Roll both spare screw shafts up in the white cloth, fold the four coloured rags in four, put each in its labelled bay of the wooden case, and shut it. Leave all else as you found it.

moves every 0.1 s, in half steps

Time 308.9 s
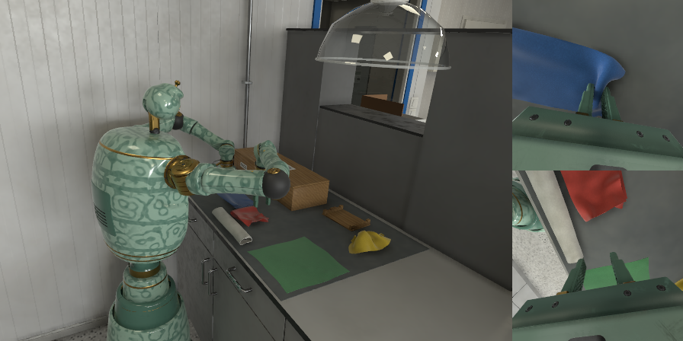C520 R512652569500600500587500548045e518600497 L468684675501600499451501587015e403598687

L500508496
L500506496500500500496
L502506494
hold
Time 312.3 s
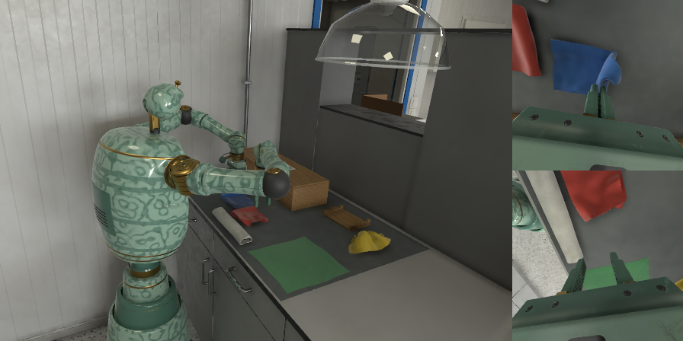C520 R512652569500600500587500548045e518600497 L481666651499600502452498587002e417588674

L512514474502500500500
L512514476504500502500
L512516476
L512518476
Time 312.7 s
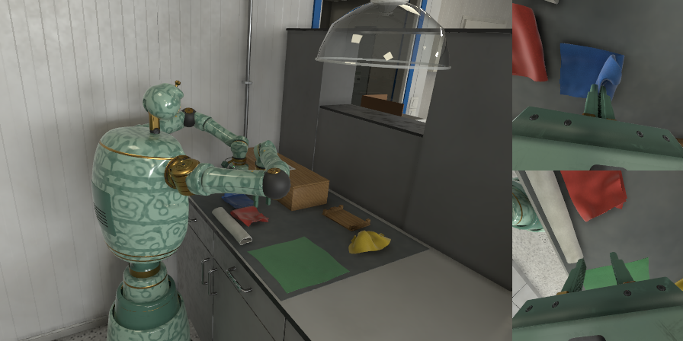C520 R512652569500600500587500548045e518600497 L484670645497600504452495587002e422590670

L512520480
L510522482
L508524482
L506524486
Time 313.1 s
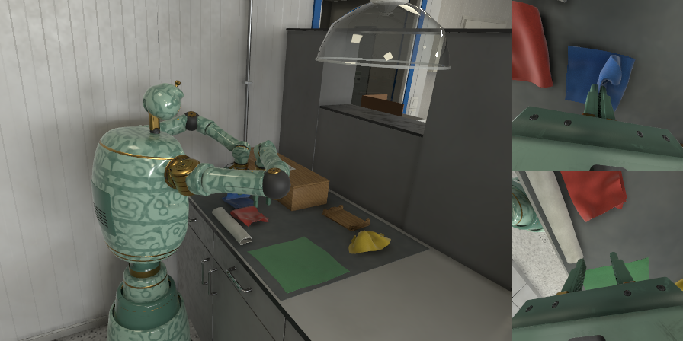C520 R512652569500600500587500548045e518600497 L486674642497600504452495587002e426593667

L506520488
L504516492
L502510496
L500504498
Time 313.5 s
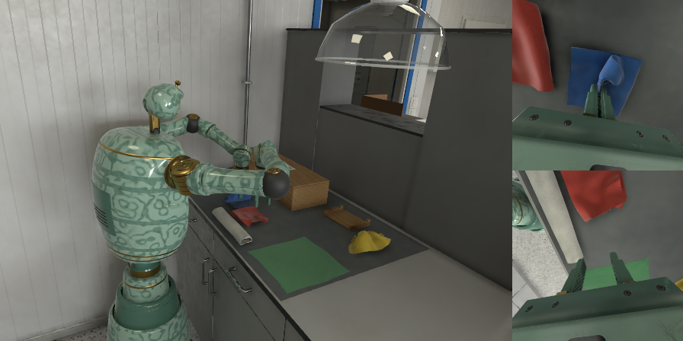C520 R512652569500600500587500548045e518600497 L487678640498600504452496588002e427596666

hold
hold
L500502498
L500506498
L500508498498500498500
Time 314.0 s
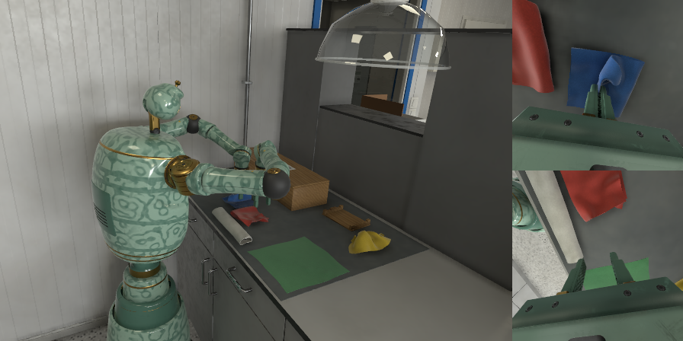C520 R512652569500600500587500548045e518600497 L487679640498600504452496587002e428597666

L500510498496500498500
L500512498496498498500
L500510498496498498500
L500508500498500498500
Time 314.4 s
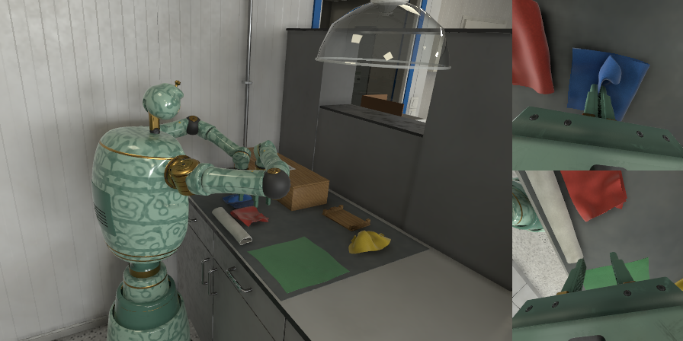C520 R512652569500600500587500548045e518600497 L487681639499600501451499587002e427598667

L498508500
hold
hold
hold
L498508498500500500510
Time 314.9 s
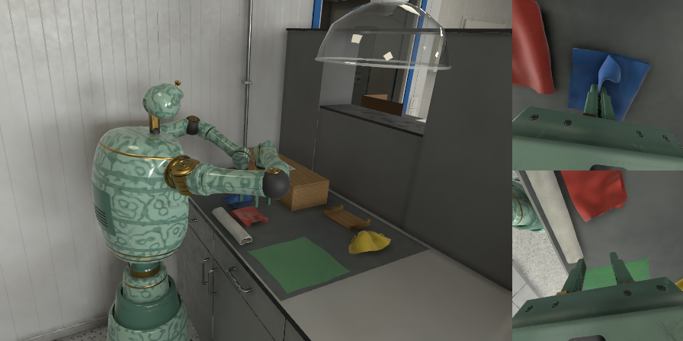C520 R512652569500600500587500548045e518600497 L487681639500600501451500587002e427599667

L500510496498500500512
L502508496
L504500494500500500508
L502500494
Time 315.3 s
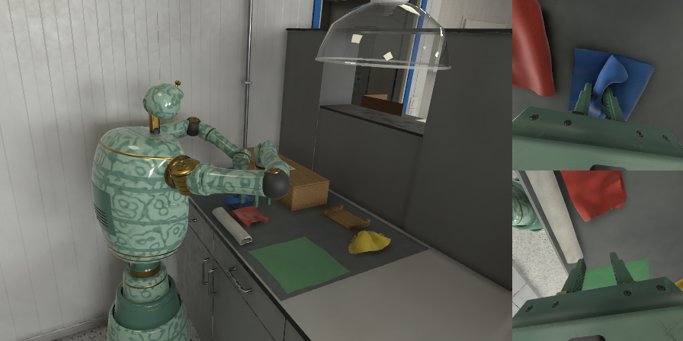C520 R512652569500600500587501548045e518600497 L488683638500600500451500587022e427600667

L502500494
hold
L500500498
hold
hold
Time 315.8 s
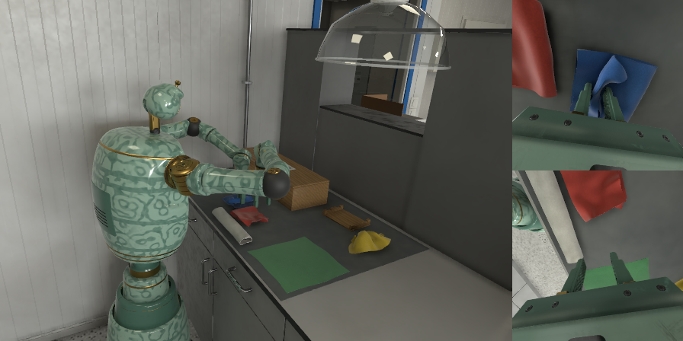C520 R512652569500600500587500548045e518600497 L488683637500600500451500587022e428600666

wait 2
L502498494
L506498486500500502497
L512498478
L514496474
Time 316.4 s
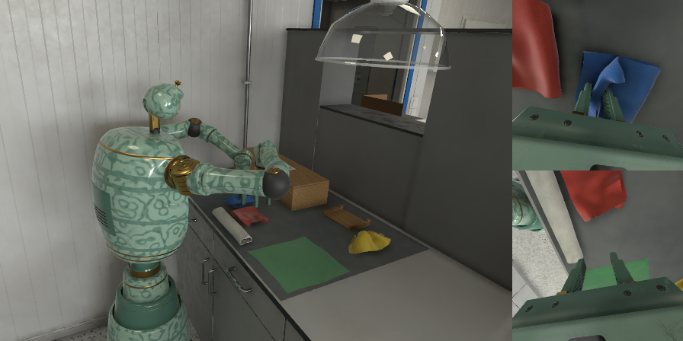C520 R512652569500600500587500548045e518600497 L490683635499600500451499587022e430601664

L514494472
L514490472
L512482472
L508474476498500498503
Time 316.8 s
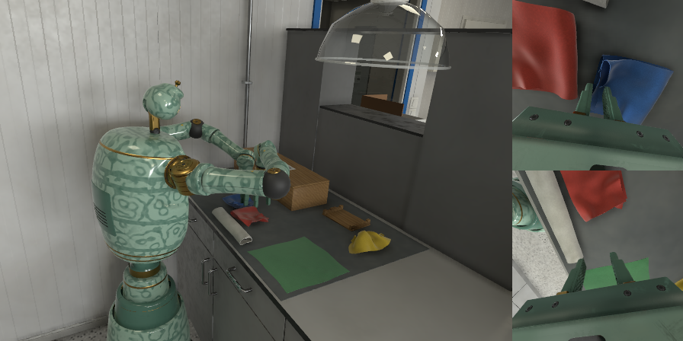C520 R512652569500600500587500548045e518600497 L493680629499600500451499587019e433600659

L502470484
L498470492500500500503
L496468494
L494466494
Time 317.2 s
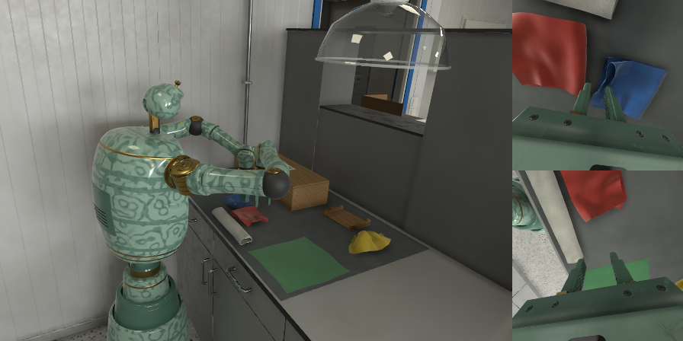C520 R512652569500600500587500548045e518600497 L493674626500600500451500587025e432596659

L492464494
L492464494500500500504
L494468494
L494472496
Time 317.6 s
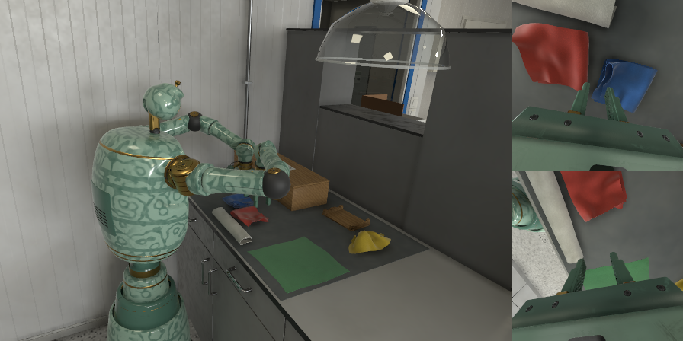C520 R512652569500600500587501548045e518600497 L492667625500600500451500587029e431591659

L494478498
L496484498
L496492498
hold
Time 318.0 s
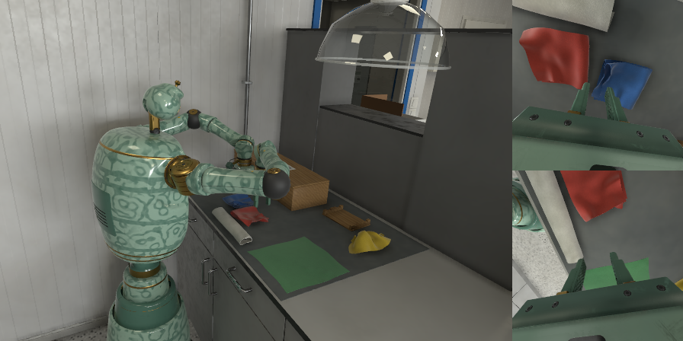C520 R512652569500600500587500548045e518600497 L491663625500600500451500587029e430589659

hold
hold
B500497499
B499492497
B498487496
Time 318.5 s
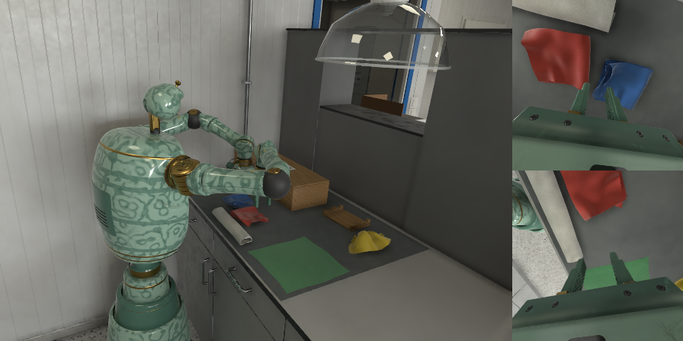C520 R512652568500600499588500548045e518600495 L491663624500600500451500587029e431589658

B497481494
B497476492
B497471491
B496467489
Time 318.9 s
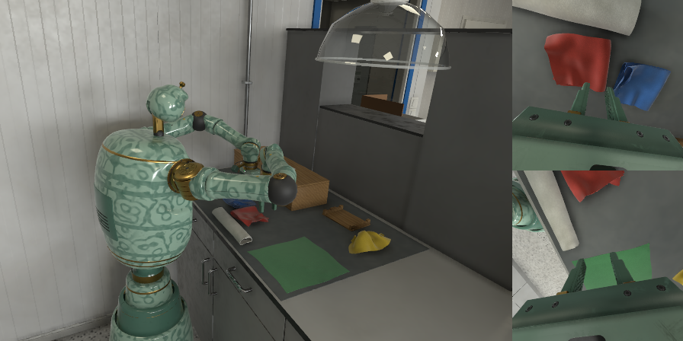C520 R518652557500600500589500546045e522600484 L499663613500600500454500589029e439589649

B495462487
B494458486
B493455486
B493453485
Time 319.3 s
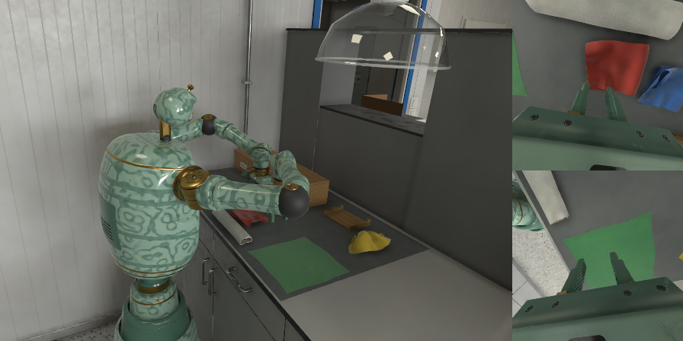C520 R528652537500600500590501543045e529600464 L510663593500600500457500590029e452589632

B494451484
B493450483
B493450483
B493449483
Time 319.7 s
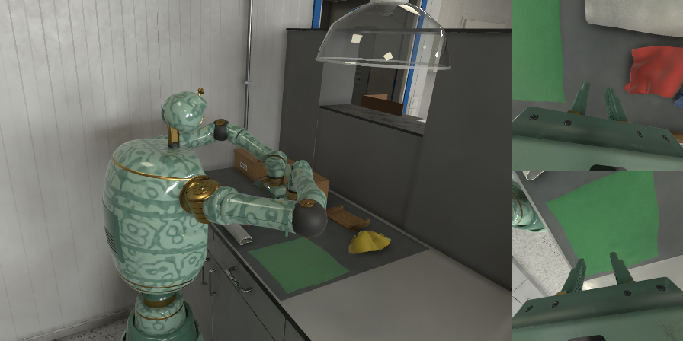C520 R537652515500600500592501539045e536600440 L522664573500600500461500592029e468589611

B493450483
B493450484
B493453485
B494456485
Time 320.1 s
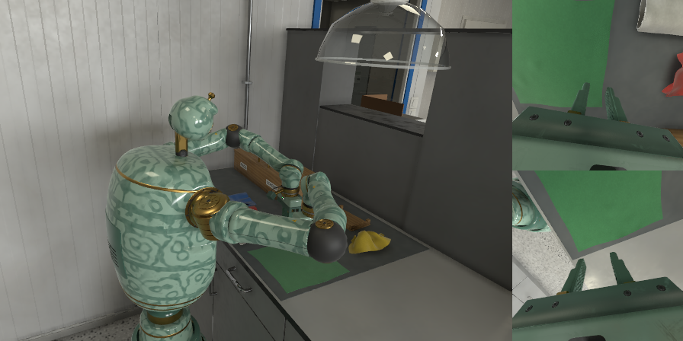C520 R548652487499600500594501533045e541600415 L536663545499600500466500594029e482589589

B495459486
B495462488
B495466489
B496471490
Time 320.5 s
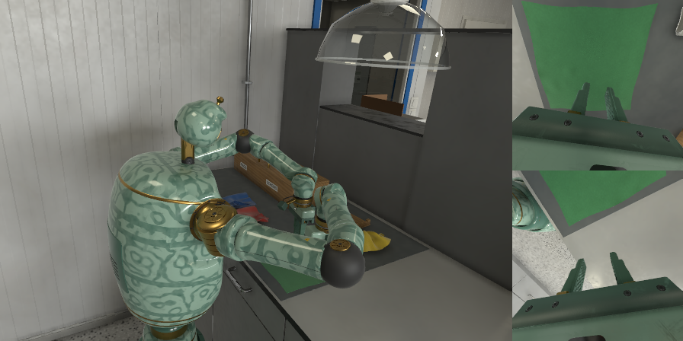C520 R554652467499600500595501530045e545600396 L545663526499600500470500595029e492589572

L498498502 B497475492
B497480494
B498486495
B499492497
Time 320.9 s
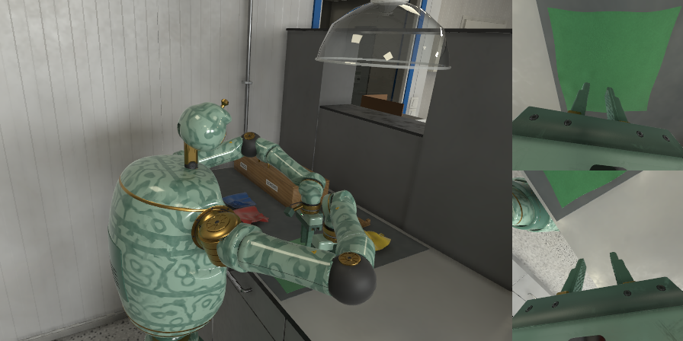C520 R557652456499600500596501528045e547600385 L549663515499600500472500596029e497589563

hold
hold
hold
hold
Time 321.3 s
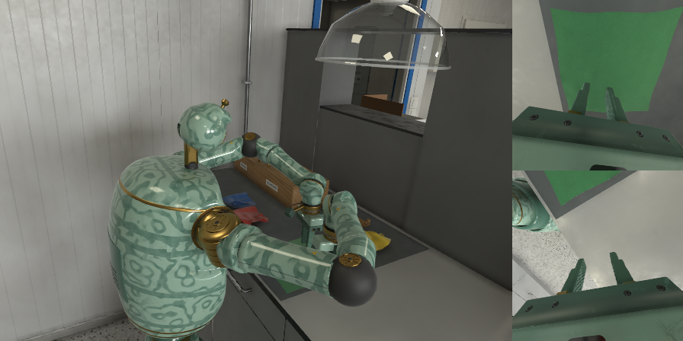C520 R557652456500600500596500528045e547600384 L549663515500600500472500596029e498589562

R500500504 L496498502500494500500
R498502512500498500500 L494498508500486500503
R498504520500496500500 L492498516500478500500
R498504522500496500500 L488500518500472500500
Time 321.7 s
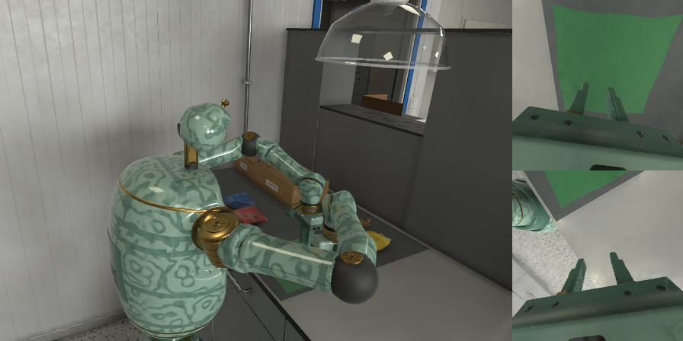C520 R557652458500600500596501529045e548599387 L548663517500600500463500593032e497589564

R498504526500496500500 L486498518500468500500
R498506528500496500500 L486498520500466500500
R498506528500496500500 L486498522500464500500
R498506528500496500500 L486498522500464500503
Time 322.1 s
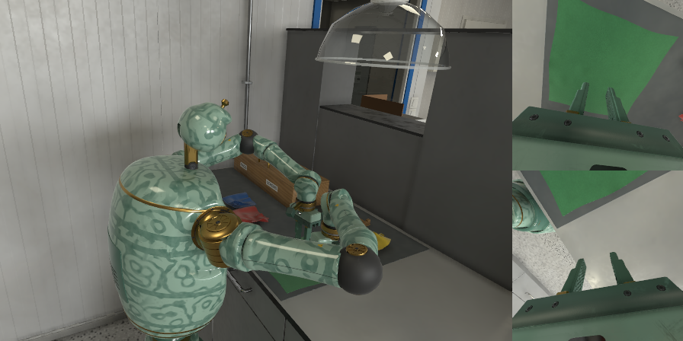C520 R557654464499600499595501532045e552599392 L545663521500600500441500580032e495588568

R500506530502496500500 L484498522500464500500
R500506528502496498500 L486498522500464502500
R498506528500494498500 L486498520500464502500
R498504528500494500500 L486498520500464500504
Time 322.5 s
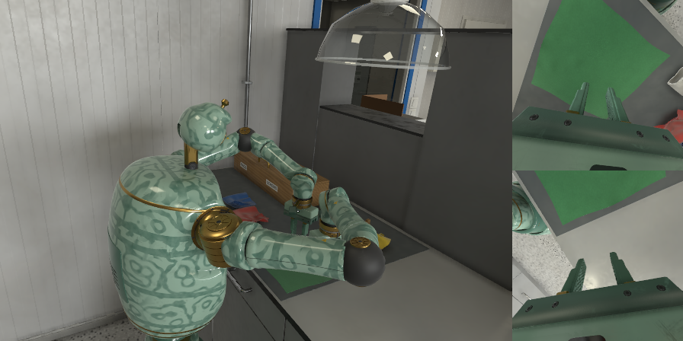C520 R557655470500600499594500535045e555598398 L543663525500600500421500561032e492587573

R498504530500496500500 L484498522500464500500
R498506528500496500500 L484498522500466500500
R498506528502496500500 L486498522500466500500
R498506528502496500500 L486500520500464500503
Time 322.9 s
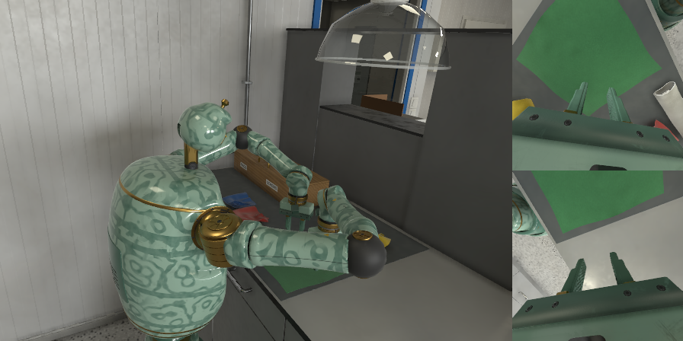C520 R557657477500600500592501538045e558598404 L539663530500600500408500539036e489586578

R500506528500496500500 L486498522500464500500
R500506528500494500500 L486498522500466502500
R498506528 L486498522500464502500
R498506528500496498500 L486498520500464500500
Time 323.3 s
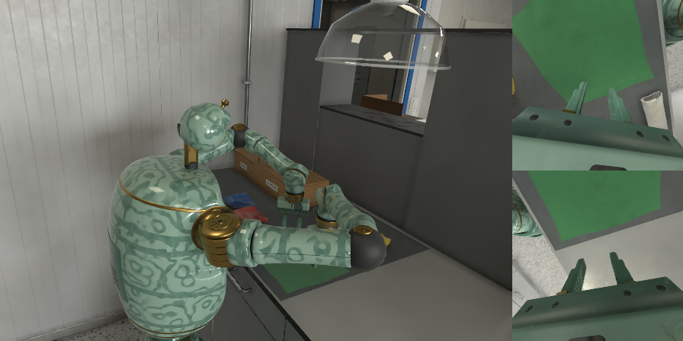C520 R557658483499600500591501541045e560599411 L537663535499600500401499512039e486586582

R498506528500496498500 L486498520500464500500
R498504530502494500500 L484498520500466500503
R498504530 L486498522500464500500
R498506528500496500500 L486498522500464500500
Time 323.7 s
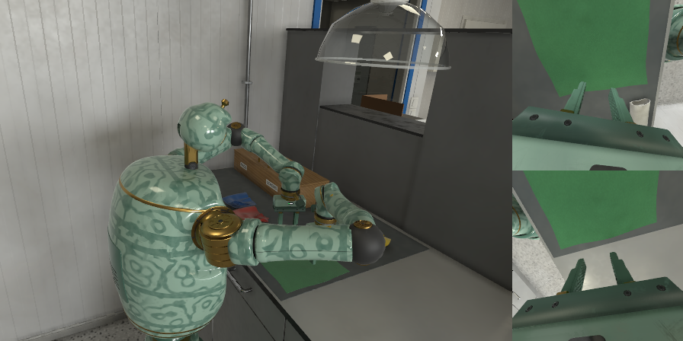C520 R557660489500600500590500545045e561599417 L534662540500600500401500485042e483586586

R498506528500496500500 L486498520500466500500
R498506528500494500500 L486498520500466500500
R500504524 L486498518500468500500
R500504520500496498500 L488498516500474500503
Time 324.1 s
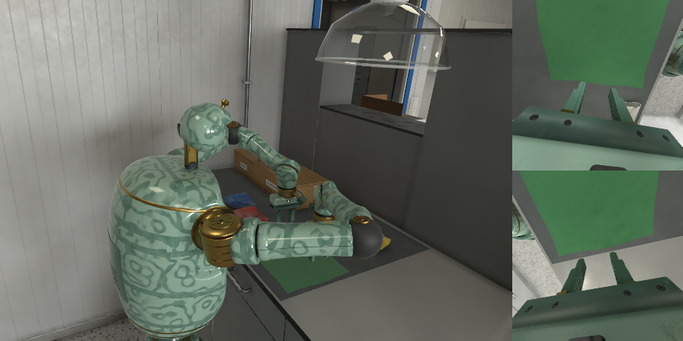C520 R557661495499600499588501548045e562599423 L531662544500600500408500460042e479586590

R498502516 L492500510500482502500
R498502510 L494500506500488502500
R500500504502500500500 L496500504500494500500
L498498502
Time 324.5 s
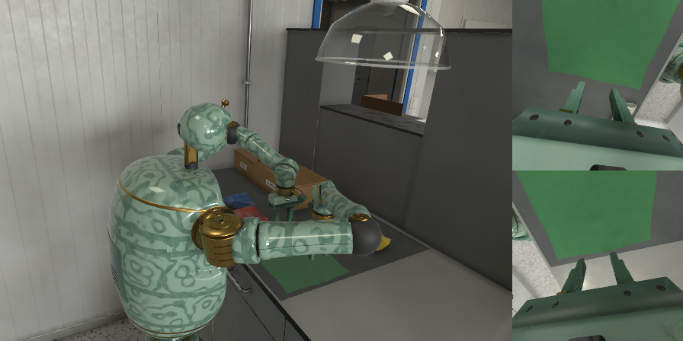C520 R557662498500600499587500549045e563600426 L530662546500600500412499452045e478586591

hold
hold
hold
hold
R500512500 L500512498500498500500
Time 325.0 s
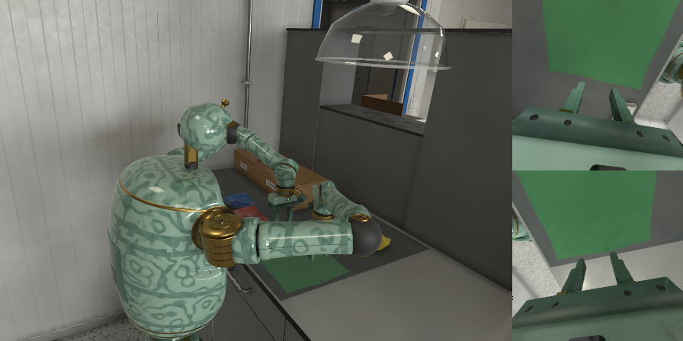C520 R557662498500600500587500549045e563600426 L530662546500600500413500451045e478586591

R502526500500498500503 L500528498500498500503
R504542500 L502544498
R506552500500498500500 L502552498500498500500
R504554498500498500500 L502554498
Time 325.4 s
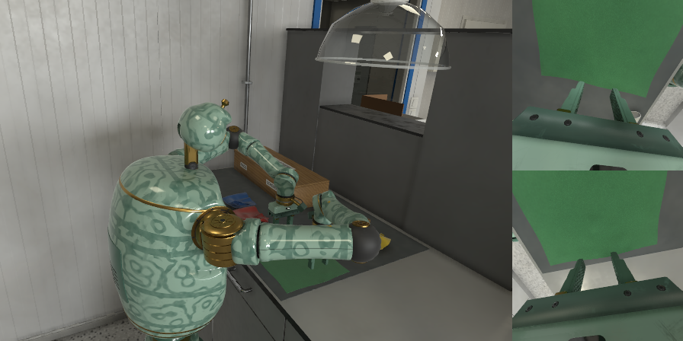C520 R558671498500600500587500550048e563604426 L530672546500600500413499450048e480591591

R502548498500498500500 L500548498502498500500
R502534500 L500536498
R502522500500498500503 L500524498500498498503
R500512500 L500512500
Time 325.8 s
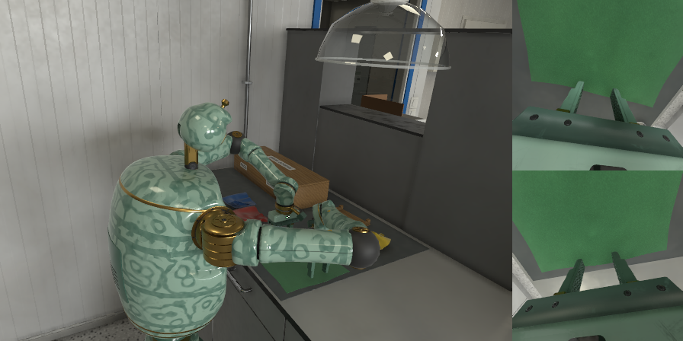C520 R559678498500600499586501551051e563609427 L531679545500600500414500449051e482596590

hold
hold
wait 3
R500502498 L500504500
R500508498 L500508498
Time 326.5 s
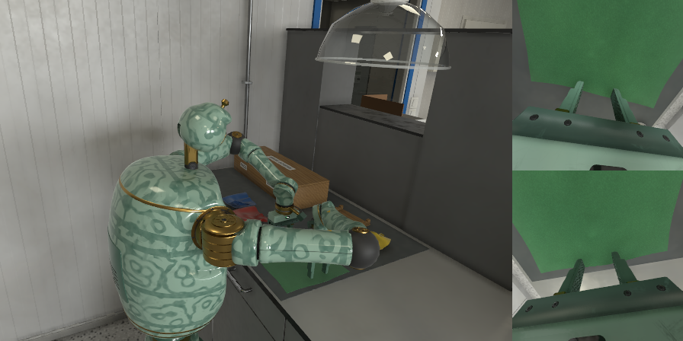C520 R559679498500600500586500551051e563609427 L531679545500600500414500449051e482596591

R500512500 L498510498
R498510500 L498510500
R498510498 L498512500
R498510498502502500500 L498510500
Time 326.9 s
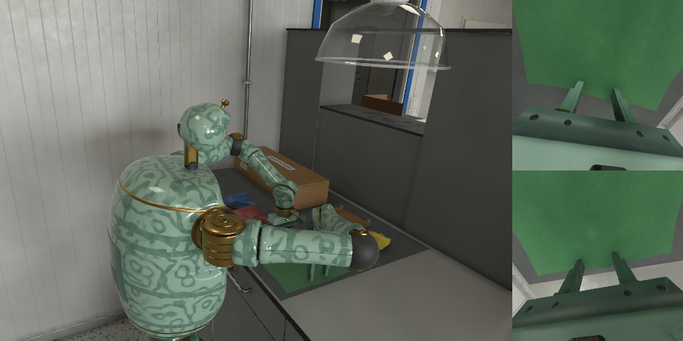C520 R559681498500600500586500551051e563610427 L531682545500600500414500449051e483598590

L500506500
hold
hold
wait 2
R500500500
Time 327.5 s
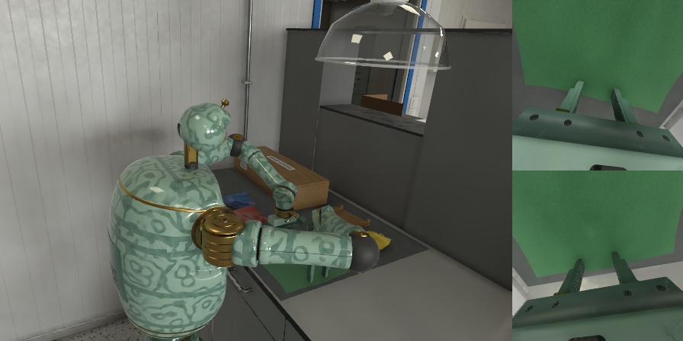C520 R559682498500600500586500550051e563611427 L531683545500600500414500449051e483598590

R500502500 L498502498
R500504500 L498504498
R498506500 L498506500
R498506500 L500506500
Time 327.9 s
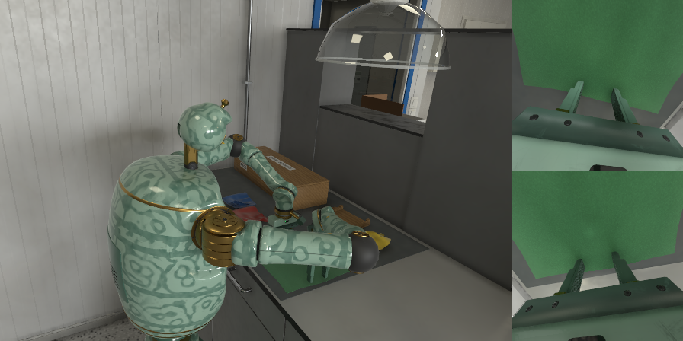C520 R559683498500600501587500550051e563612427 L531684545500600500414500449051e483599590

R498506500500498500497 L500506500500500500497
hold
hold
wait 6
L500506502500502500500
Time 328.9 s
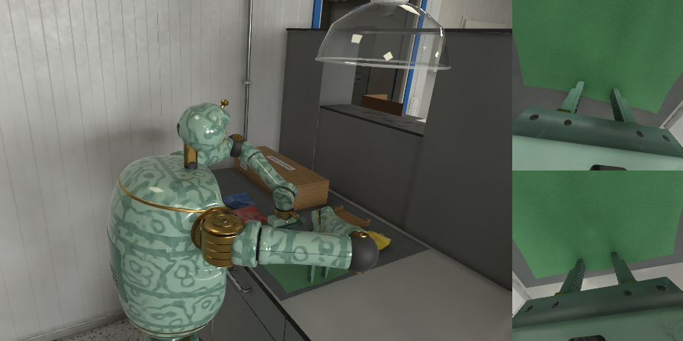C520 R559683498500600501586499551048e563612427 L531684545500600500414500449049e483599590

hold
L500506500498500502500
hold
L500506500500500500503
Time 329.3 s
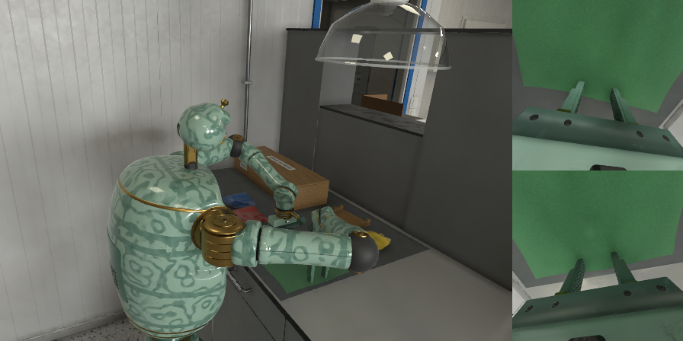C520 R559683498500600501586499551048e563612427 L531684545499600500414499449048e483599590

hold
hold
L500504500498500502497
hold
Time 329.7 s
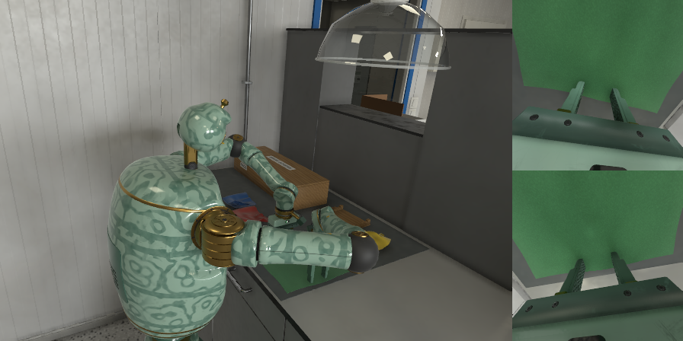C520 R559683498500600501586499551048e563612427 L531684545499600500414499449047e483599590

hold
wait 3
L498506500500500500503
hold
hold
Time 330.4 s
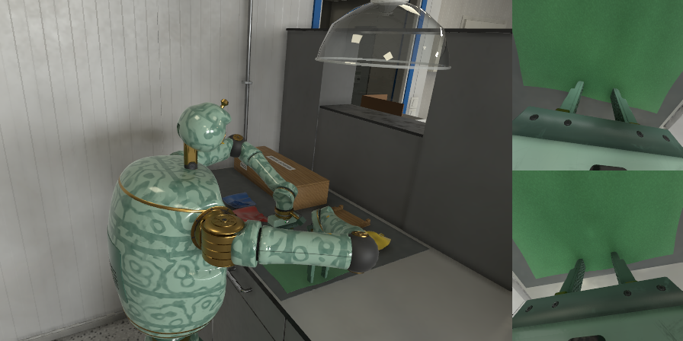C520 R559683498500600501586499551048e563612427 L531684545500600500414500449050e483599590

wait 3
L500506502
hold
hold
R500508500498500500495 L500506502500500500493
hold
R498506498
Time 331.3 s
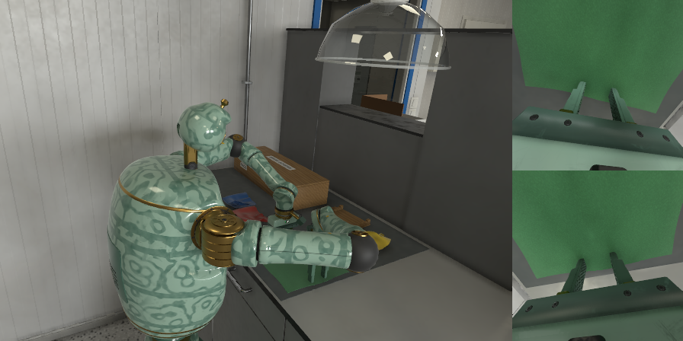C520 R559683498501600500586499551044e563611427 L531684545500600500414500449044e483599590

R498506498
R500506498500500502494 L500508500500502500494
hold
L500506500
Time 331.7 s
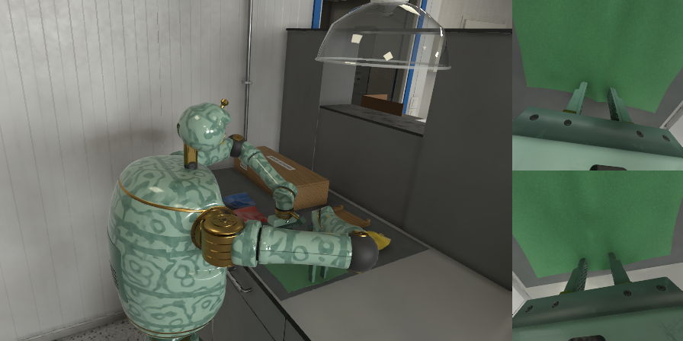C520 R559683498500600500586499551038e563612427 L531684545500600500414500450038e483599590

hold
R498506498500500500494 L500506500500500500494
hold
hold
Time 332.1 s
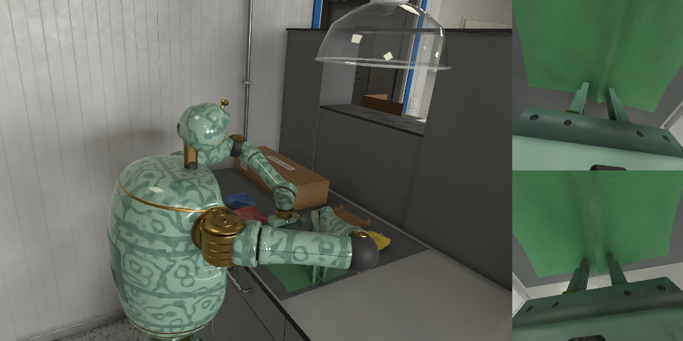C520 R559683498501600501586499551033e563612427 L531684545500600500414500449033e483599590

hold
R500508500498500502494 L498506500500500500493
hold
R500506498500500500500
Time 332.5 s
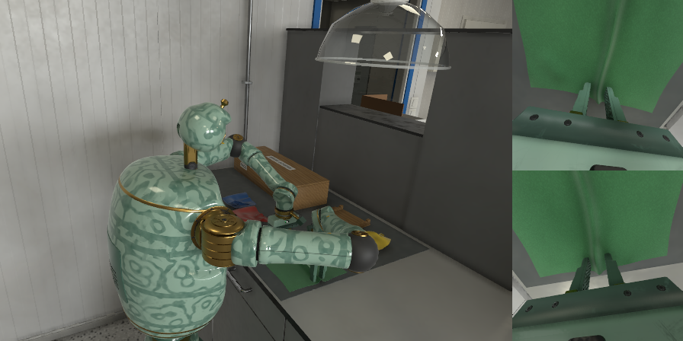C520 R559683498500600500586500551027e563611427 L531684545500600500414500449026e483599590

hold
R500506498500500500495 L500506500500500500495
hold
hold
hold
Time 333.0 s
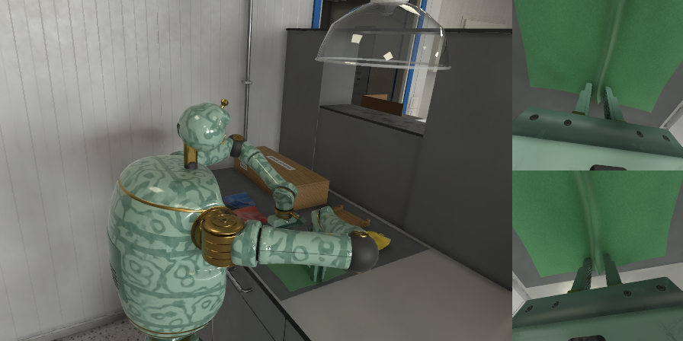C520 R559683498501600501586499551022e563612427 L531684545500600500414500449022e483599590

R500508500500500502493 L500506502500500500493
hold
R500506498
R500506498498500500500 L500508500
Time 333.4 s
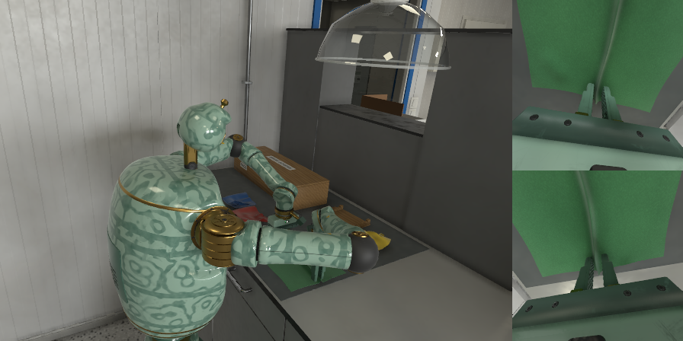C520 R559683498500600501586499551016e563612427 L531684545500600500414500449016e483599590

R500506498498500500494 L500508500500500500494
L500506502
hold
R498508498
R498508498500502500497 L500506502500500500497
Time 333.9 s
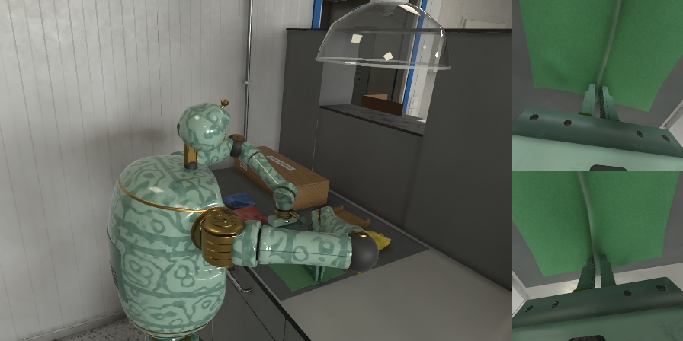C520 R559683498500600500586499551011e563612427 L531684545500600500414500449010e483599590

R500506498
L500506500500500500503
hold
R500508498500500500495 L500508500500500500495
